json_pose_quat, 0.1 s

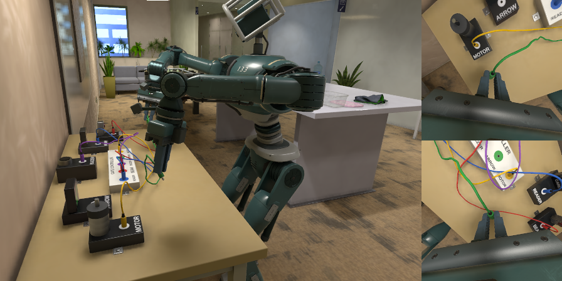R 454 -147 155, 22 6 -97, 90 -39 18, 12. L 500 400 164, 21 1 -98, -65 -74 -15, 12. Base. Camera 606 1064 460, -32 -89 -32, -94 33 2
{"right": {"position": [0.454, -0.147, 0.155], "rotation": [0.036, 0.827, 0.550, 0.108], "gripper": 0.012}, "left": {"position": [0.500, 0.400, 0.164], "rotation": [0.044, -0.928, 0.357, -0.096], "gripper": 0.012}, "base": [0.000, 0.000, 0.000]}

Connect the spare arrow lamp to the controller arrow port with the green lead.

{"right": {"position": [0.474, -0.137, 0.154], "rotation": [-0.005, 0.841, 0.514, 0.170], "gripper": 0.000}, "left": {"position": [0.521, 0.379, 0.163], "rotation": [0.011, -0.931, 0.324, -0.166], "gripper": 0.000}}
